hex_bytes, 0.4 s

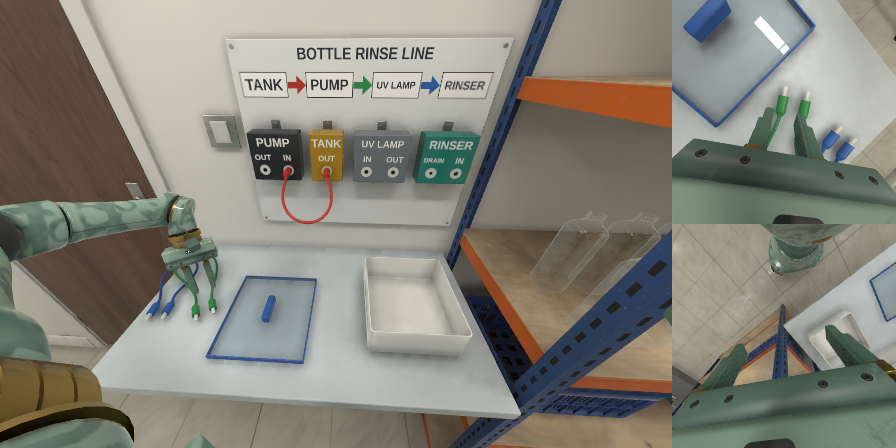R 257 116 47, 0 100 0, -88 0 48, 110. L -351 480 409, 17 93 -32, -87 -1 -49, 30. Base. Head 29 34. Camera 1389, 0 57 82, 100 0 0

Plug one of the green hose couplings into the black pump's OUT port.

8008008008008008000007E47CF9F88238117EFB9F800800800800800
